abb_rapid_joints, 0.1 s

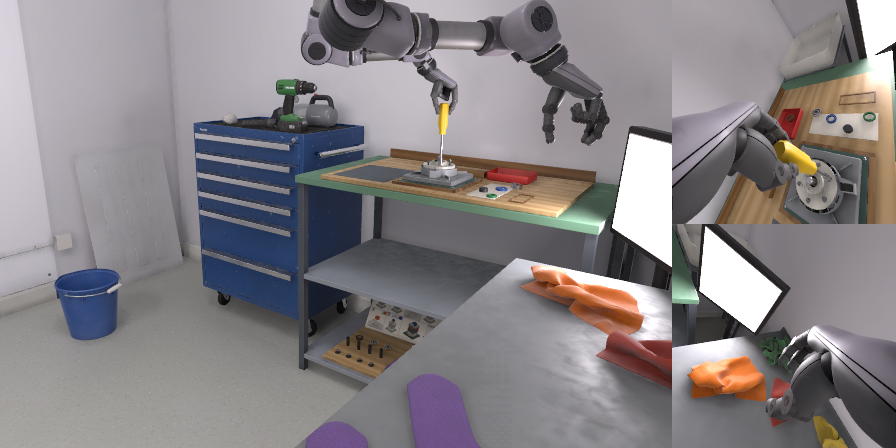R joints -21 28 114 11 -56 26, 380 -400 1120, 0 0 -100, 98 -17 0, 53, tips 15 13 124, 24 81 125, 5 81 126, -11 40 66, -27 38 59. L joints -15 21 110 12 -56 9, 414 375 1107, 3 5 -100, -100 -1 -3, 18, tips 16 -27 124, 22 -63 126, 5 -58 125, -12 -43 56, -28 -40 51. Torso joints 795. Base. Camera -215 -1330 1243, 15 95 -29, 99 -15 1
T_ROB_R: MoveAbsJ [-21.4,28.2,114.5,11.0,-56.4,25.9], vmax, fine, tool0;
T_ROB_R: g_MoveTo 52.6;
T_ROB_R: Set_thumb [14.8,13.2,124.3];
T_ROB_R: Set_index [23.6,80.7,125.3];
T_ROB_R: Set_middle [5.0,80.9,125.7];
T_ROB_R: Set_ring [-11.3,39.7,66.0];
T_ROB_R: Set_little [-27.1,37.8,59.1];
T_ROB_L: MoveAbsJ [-14.6,20.8,109.6,11.9,-55.9,8.7], vmax, fine, tool0;
T_ROB_L: g_MoveTo 18.3;
T_ROB_L: Set_thumb [16.1,-27.4,124.1];
T_ROB_L: Set_index [21.9,-63.2,125.6];
T_ROB_L: Set_middle [5.0,-58.3,124.8];
T_ROB_L: Set_ring [-11.8,-42.7,55.6];
T_ROB_L: Set_little [-27.7,-40.0,50.8];
Set_torso [795.3];
Set_base [0.0,0.0,0.0];

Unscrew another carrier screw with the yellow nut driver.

T_ROB_R: MoveAbsJ [-21.3,28.1,114.4,10.8,-56.4,25.9], vmax, fine, tool0;
T_ROB_R: g_MoveTo 52.9;
T_ROB_R: Set_thumb [15.4,12.5,124.1];
T_ROB_R: Set_index [23.8,81.2,125.3];
T_ROB_R: Set_middle [5.0,80.7,125.7];
T_ROB_R: Set_ring [-11.4,39.7,66.1];
T_ROB_R: Set_little [-27.1,37.8,59.2];
T_ROB_L: MoveAbsJ [-13.6,33.4,108.0,44.9,-54.2,-23.2], vmax, fine, tool0;
T_ROB_L: g_MoveTo 3.7;
T_ROB_L: Set_thumb [21.0,-65.3,107.2];
T_ROB_L: Set_index [19.9,-35.6,112.8];
T_ROB_L: Set_middle [5.0,-48.1,119.7];
T_ROB_L: Set_ring [-11.6,-42.3,55.9];
T_ROB_L: Set_little [-27.4,-39.7,51.1];
